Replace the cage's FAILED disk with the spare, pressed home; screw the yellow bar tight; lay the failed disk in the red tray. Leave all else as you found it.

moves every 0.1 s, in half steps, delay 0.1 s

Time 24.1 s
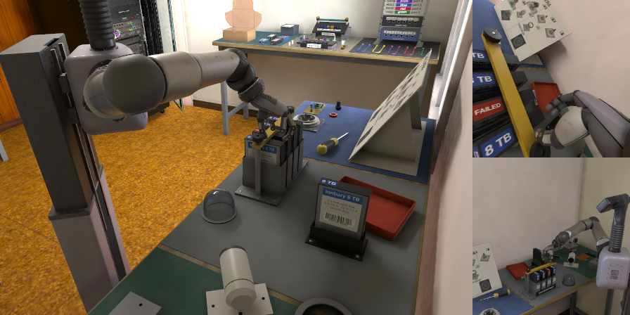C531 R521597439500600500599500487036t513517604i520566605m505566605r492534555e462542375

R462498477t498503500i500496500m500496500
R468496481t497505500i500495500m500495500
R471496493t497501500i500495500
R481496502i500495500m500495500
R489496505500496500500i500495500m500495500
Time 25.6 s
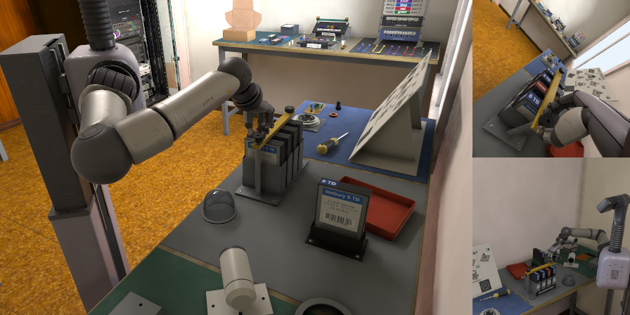C531 R511596437500600500556500583021t513522604i520554605m505556605r492534553e449566365

Rr500500498
R498498501500498500500r500500498
Rr500500498
hold
Rt501511497m499492497r500501498
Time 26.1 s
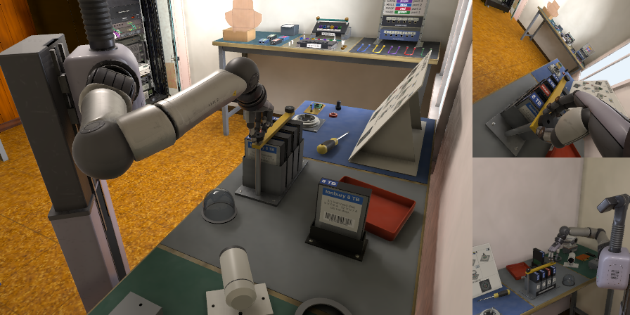C531 R511595437500600501547499589020t513521604i520553605m506555606r492534550e449565365

R500492500
R500478500
R498464490500494500500
R496458471498486501500r500501499
R492472440500478500500
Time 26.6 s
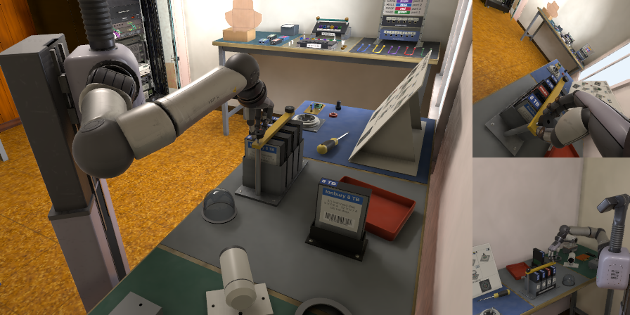C531 R511593436500600500546500589020t513521604i520553605m505555606r492535548e450564365

R488498412500470500500e468552492
R489538400500464500500
R494576407498462501500
R499608428498464501500
R502626454498468501500
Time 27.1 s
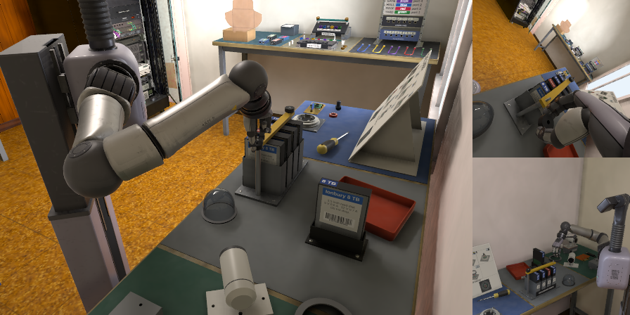C531 R510595419500600501526499597020t513521604i520552605m505554605r492536547e444573364

R503634477500470500500
R502638495500472500500
R502630506499474498500
R500612511499478498500
R500586509499484498500
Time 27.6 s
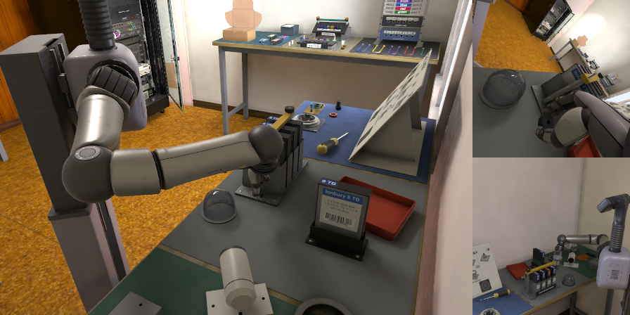C531 R510623413499600501504499600020t513521604i520552605m505554605r492536547e444574364

R499560507
R500542504500496500500
R499530503
R499520503t501506499i499497499m500496499
Rt500501500i500499500m500499500
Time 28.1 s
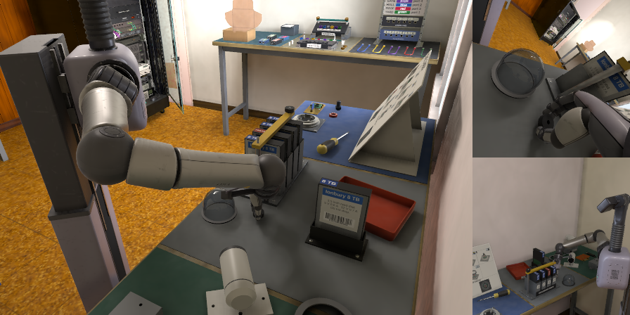C531 R510637414500600501496499600020t513521604i520552605m505554605r492536547e451567365

Rt500499500i500502500m500502500
R500500500t500498500i500503500m500503500
Rt500497500i500504500m500504500
Rt500492500i500511500m500510500r500499502
Rt500493500r500499504
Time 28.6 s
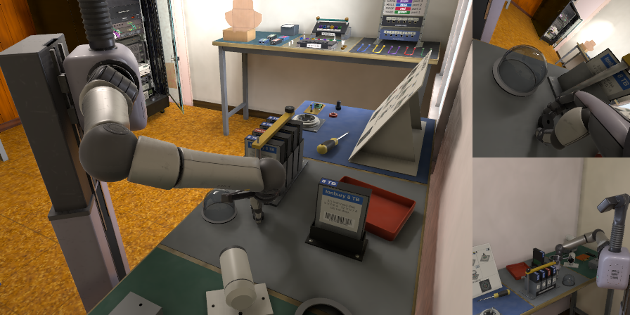C531 R510638414500600501496499600026t513518604i520555605m505557606r492536547e451566366

R499498503t500497500r500499504
Rr500499505
Ri500501500r500499505
hold
hold
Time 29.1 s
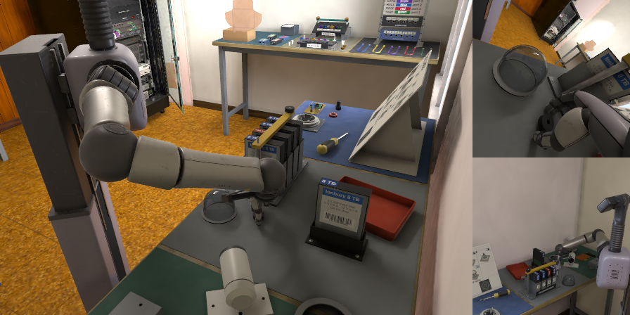C531 R510638414500600501496499600040t513513604i520565605m505566606r492534553e451566366

R501482502
R501462502
R508430499499508498500
R517406499498518501500
R531384502498528501500
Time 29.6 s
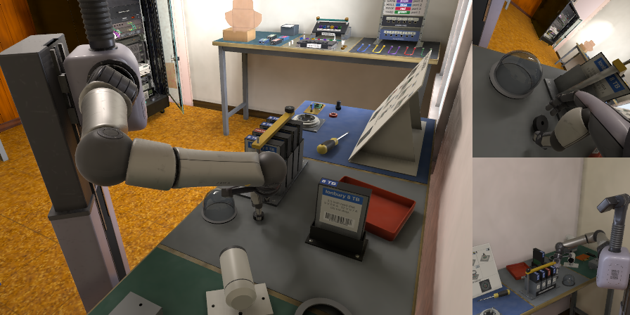C531 R511633414500600501497499600040t513513604i520565605m505566606r492534555e449568365

R542370512498532501500i500499500m501499500
R547366534500536500500t500505500i500497500m500497499
R546370556500536500500t500502501i500498500
R540384583500538500500t500505500i500497500m500497499
R535400605500536500500t500499500i500501500m501500500
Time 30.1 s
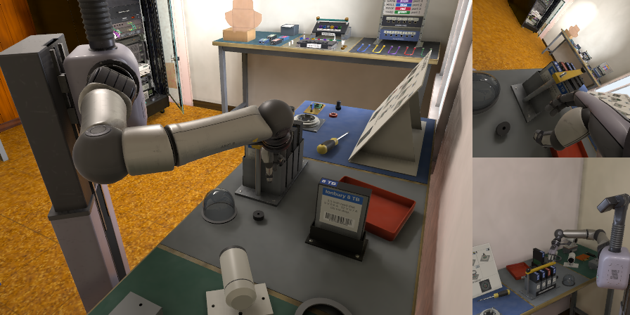C531 R519607418500600500520500598035t513516604i520563605m505564605r492534555e450565365

R531422626500536500500i500501500
R529442638502534499500
R532460645502534499500
R534474649502534499500m499500500
R537486650502534499500
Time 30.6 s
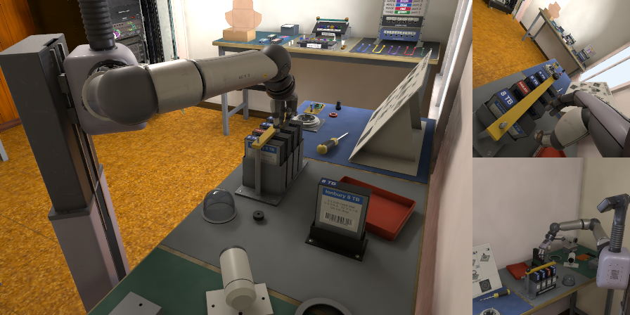C531 R527590444500600500545500589036t512515604i520564605m506564605r492534555e462543374

R536496648502532499500
R533504642502532499500
R529510631502532499500
R523514603502530499500
R514516572499526498500e515464594
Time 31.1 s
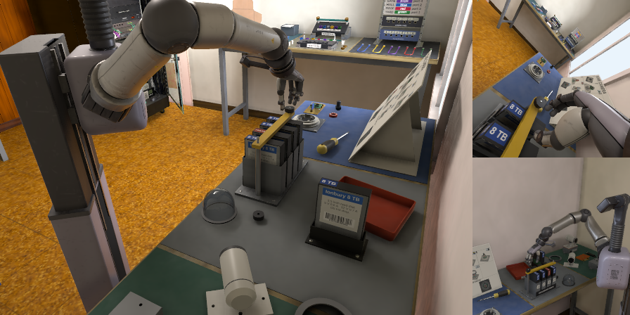C531 R534589474499600500565500576036t512515604i520564605m505564605r492534555e475523401

R508512538499518498500e505480557
hold
R500502504502504499500
hold
hold
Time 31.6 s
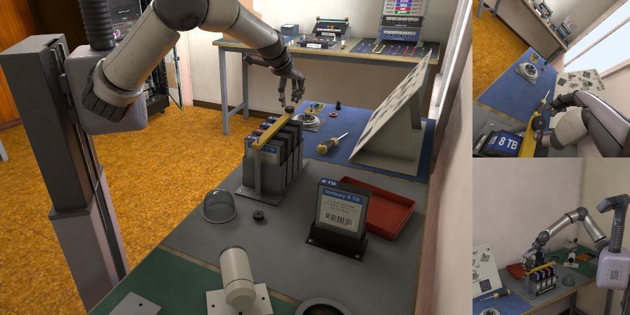C531 R536592483500600500574500567036t512515604i520564605m505564605r492534555e477519413

hold
R499510503
R501522502
R500530500
R500528500498500501500
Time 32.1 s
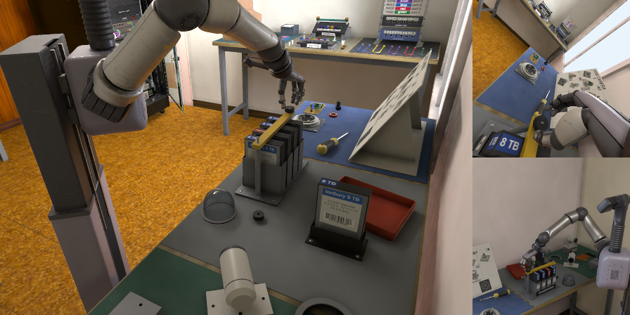C531 R536594484500600501574500567036t512515604i520564605m505564605r492534555e477519414

R498518501
hold
hold
Rt500504500i500495500m500496500
Rt500505500
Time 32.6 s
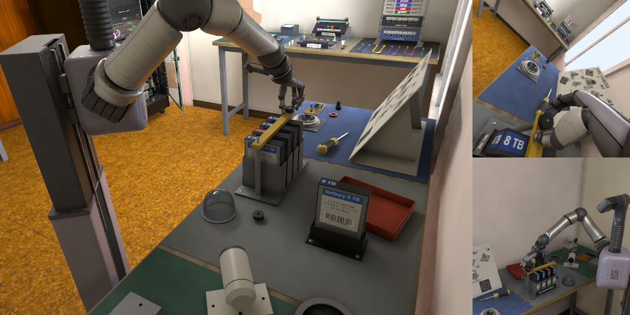C531 R536597483500600500574500567036t512515604i520564605m505564605r492534555e478519415

R499498503i500495500m500496500
Rt500504500i500494500m500496500
Rt500504500i500494500m500496500
Ri500494500m500496500
Rt500504500i500499500m500495500
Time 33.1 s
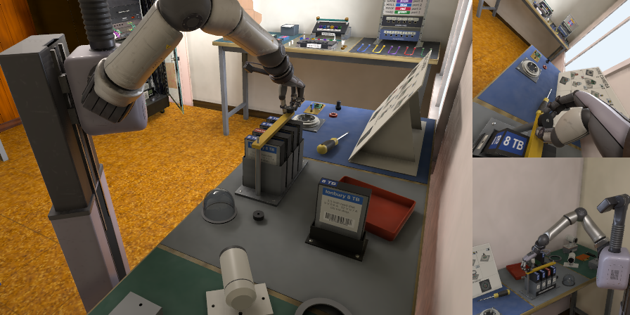C531 R537597484500600500574500567023t513521605i520555606m505557605r492534555e478519415

Rt500504499i499497499m500498499
Rt501512497i499494498m500496498r500500498
Rt502517495i499491497m500493497
Rr500500497
Rt501517495i498490497m500492497
R498498501500494500500m500491497r500500498
R499500503500472500500r500500498
R499500503500444500500t502517495r500500498
R498498501500414500500
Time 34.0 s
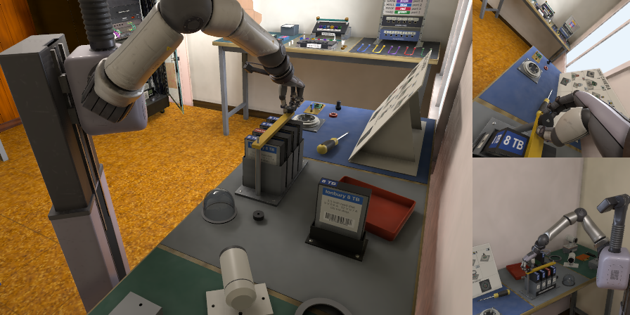C531 R536597484500600500571500571019t512523604i520553605m505556605r492534551e479521413

R499498498500394500500t502520494i499490497r500500498
R499498498500378500500
R500498500502366499500r500501498
R498498501502360499500
R498498501504358500500
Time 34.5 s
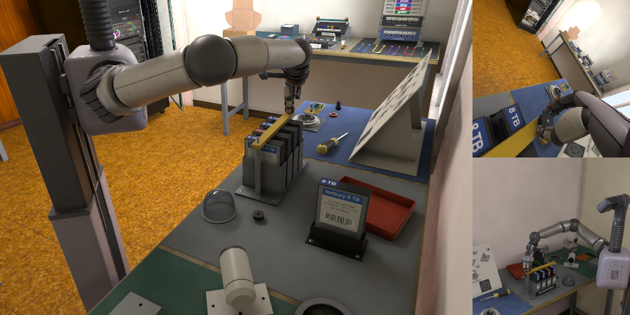C531 R536597483499600498503502600019t514523604i520554605m505556605r492534548e490544406

R499498503503370501500
R499498503503390501500t500518494r500501499
R497498503500424500500
hold
hold
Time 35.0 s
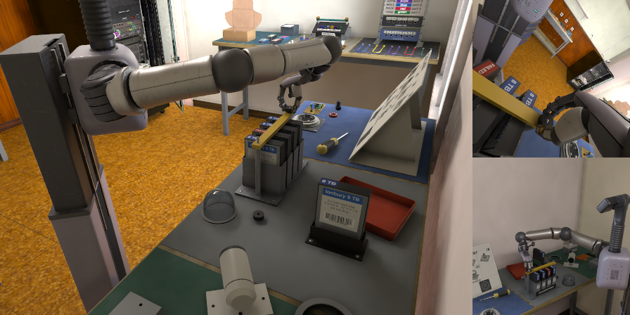C531 R537597483499600501425499566019t514523604i520554606m505556605r492536547e497552426

hold
Rt499519494
hold
hold
Rt499517494i499491497
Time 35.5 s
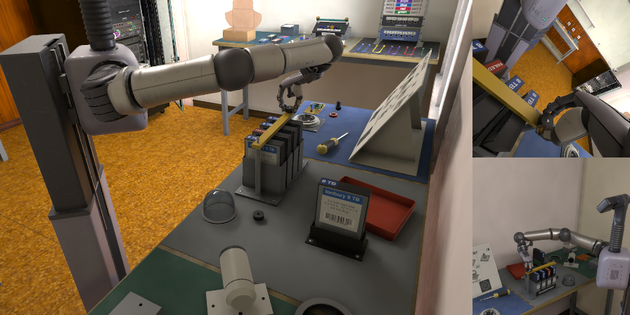C531 R536597483499600500421500561019t514523604i520554606m505555605r492536547e497553429

Rt499508498i499496499m500496499
Rt500499500i500501500m500501500
R499498503t500498500i500502500m500502500
Rt500498500i500503500m500503500
Rt500497500i500504500m500504500
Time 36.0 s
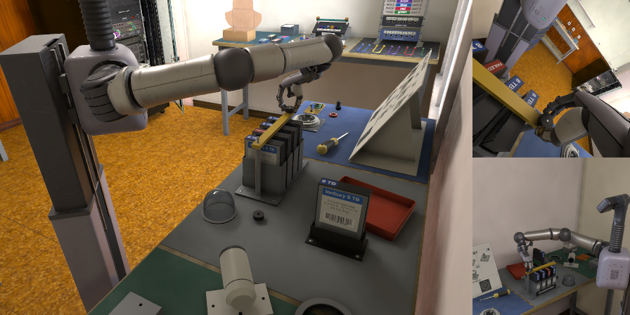C531 R537597483500600500421500561023t514521605i521556606m505557605r492536547e498552429

Rt499495500i499508500m500505500r500499503
Rt499496500i499506500r500498505
Rr500498506
Rr500499505
Rr500500504
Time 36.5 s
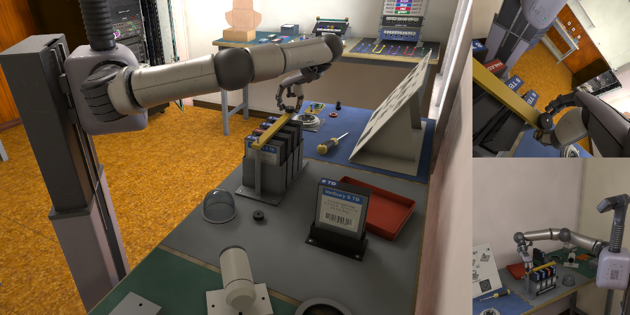C531 R537597483500600500421500561034t513516605i520563606m505562605r492534552e498552429

hold
hold
Ri500499500
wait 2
R489500509t499497500i500503500m500503500
R481500517e501506493
R485500531500504500500e502508506
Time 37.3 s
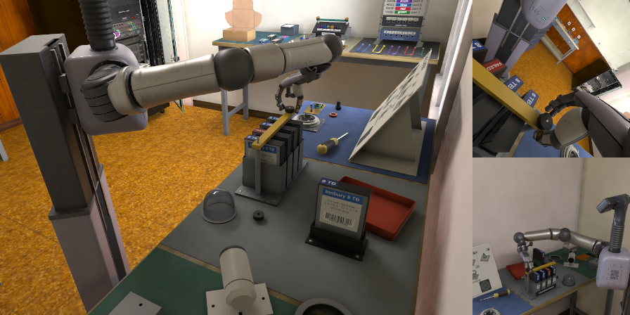C531 R536597484500600500421500561036t513515605i520564606m505564605r492534555e497552429

R493498540500508500500t500499500e502508519
R491498545500510500500e499500518
R480500544500512500500
R465500530500512500500t499506500
R457498512500514500500t500508500
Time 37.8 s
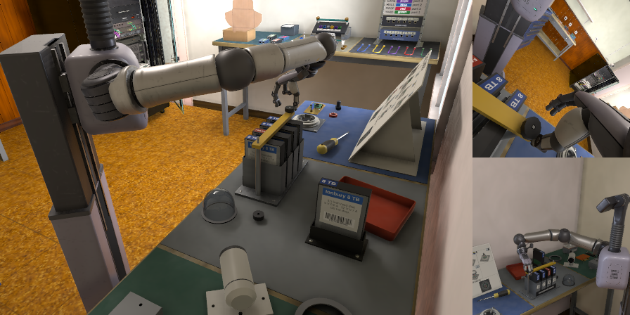C531 R534597491500600500425500566045t511508605i520565606m505565605r492534555e498553431

R458498490502514499500t502508500
R468498472500514500500t504506500
R488500462500514500500t505503500
R507500460500514500500t505499500
R527500471500514500500t503497500
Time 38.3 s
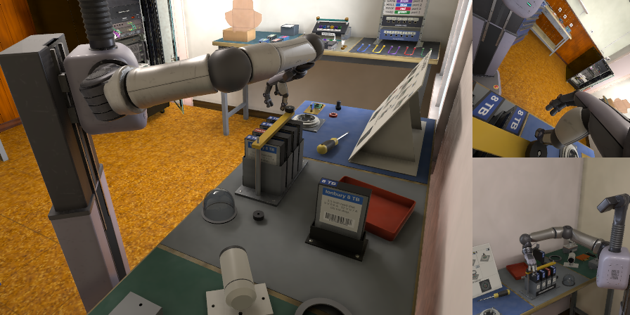C531 R528597488500600500431500573033t513520604i520565606m505565605r492534555e496551420

R539500483500514500500t502494500
R545500502500514500500t499491501
R541500519500512500500t496491501
R527500536500512500500t492492501
R512502547500512500500t491496500
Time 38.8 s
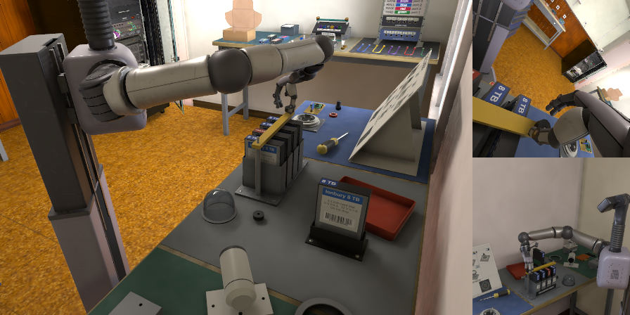C531 R535597486500600500439500579043t521510605i520565606m505565605r492534555e496551421

R490502548500512500500t490502499
R473502538500512500500t492507499
R460500518500512500500t495510500
R457498497500512500500t499510500
R466498478500514500500t503509500
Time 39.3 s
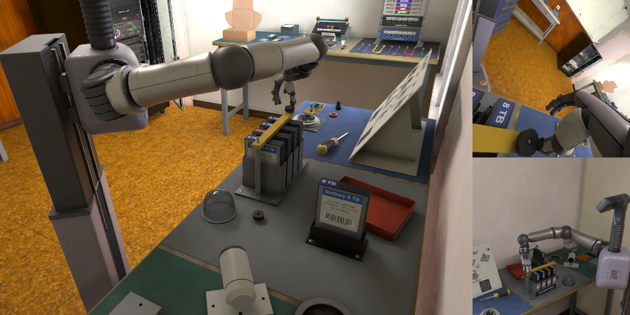C531 R532597493500600500446500584044t505509604i520565606m505565605r492534555e497550423

R480498465500514500500t507505501
R500500461500514500500t508501501
R521502463500514500500t508496501
R537502475500514500500t506492501
R546502491500514500500t502488501
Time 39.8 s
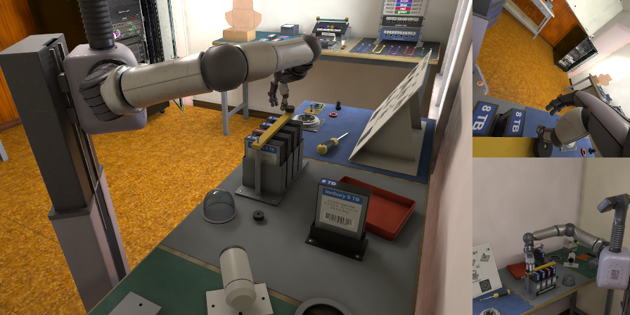C531 R530597487500600500455500589029t516524603i520565606m505565605r492534555e494548414

R547502512500514500500t497487501e510514528
R537502530500514500500t493488501
R521502543500512500500t491492501
R502502549500512500500t491500501
R478502540500512500500t490507500
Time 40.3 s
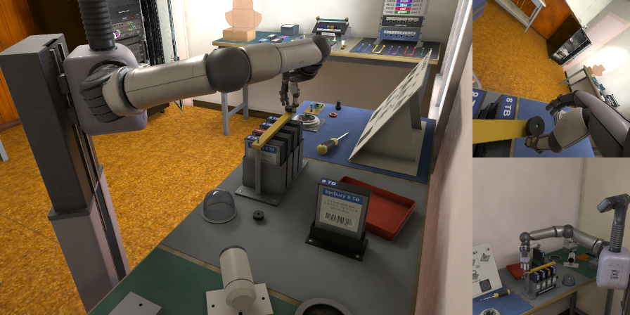C531 R538597490500600500464500593052t517501604i520565606m505565605r492534555e496550418

R463500525500512500500t492512500
R456500504500512500500t498515500
R459498485500514500500t505514501
R473500468500514500500t510509501
R492500457502514499500t511502501
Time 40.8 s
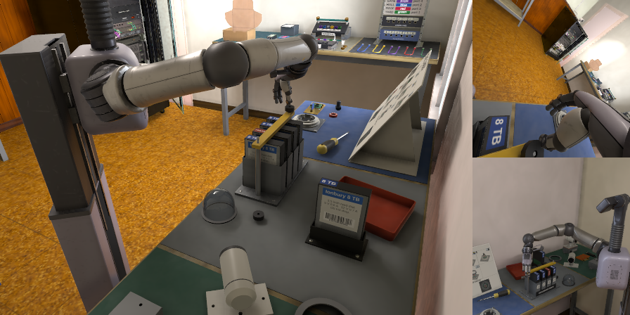C531 R532597493500600499472501596035t504518603i520565606m505565605r492534555e494547416

R517502460503514501500t509497501
R534502468500514500500t506493501
R545502487500514500500t502491501
R546502506500514500500t497489501
R539502525500514500500t493490501
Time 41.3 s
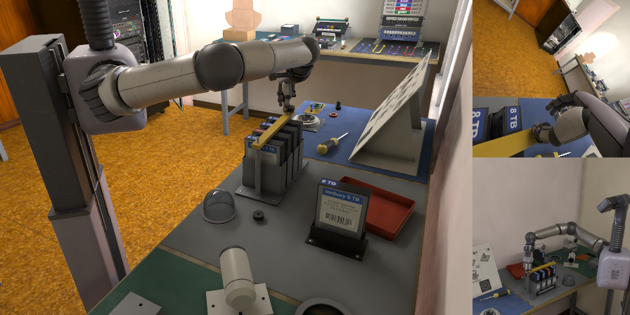C531 R535597487500600500482500598035t523518604i520565606m505565605r492534555e492546410

R528502540500514500500t491494500
R509502546500512500500t491502500
R487502545500512500500t490510500
R465500530500512500500t494513500
R455498511500514500500t499514500
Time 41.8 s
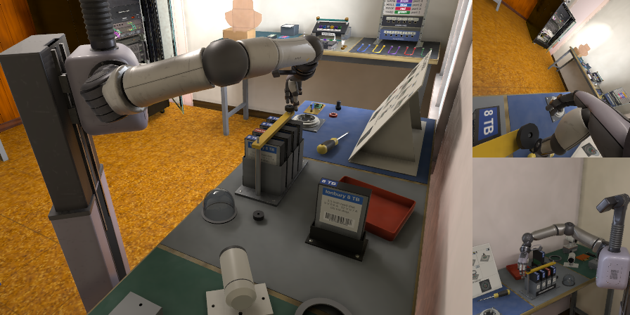C531 R539597493500600500491500600049t507504604i520565606m505565605r492534555e494546416

R458498488500514500500t504511500e485488461
R469500470500514500500t507505500
R491500458500514500500t508500501
R510502457500514500500t507495501
R530502468500514500500t504492501
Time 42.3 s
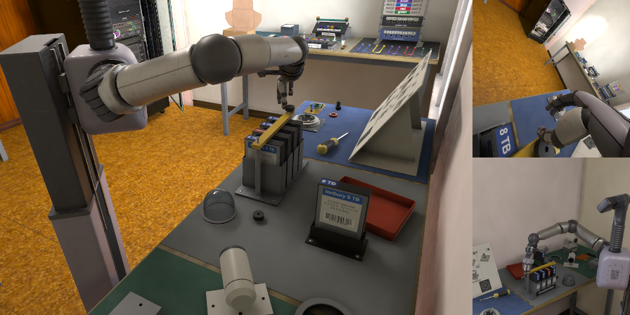C531 R532596490500600500501500600031t513522603i520565606m505565605r492534555e491543410

R542502482500512500500t500492501
R546500502500512500500t496494501
R542500521500512500500t494498500
R526500539500512500500t495502500
R507500545500514500500t497506500
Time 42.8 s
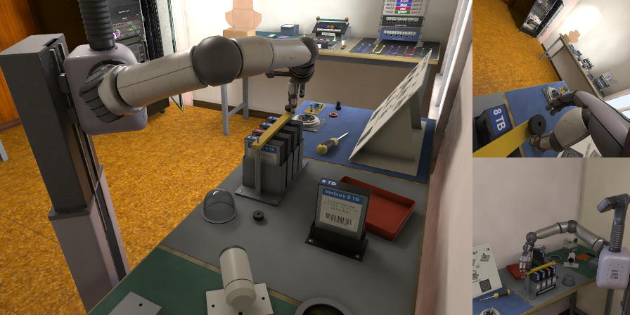C531 R541597488499600500510500599046t512507605i520565606m505565605r492534555e491543410

R487500541499514498500t500506500
R471498528499514498500t502505500
R461498510500514500500t504503500
R459498492500514500500t504500500
R471500473500514500500t504498500
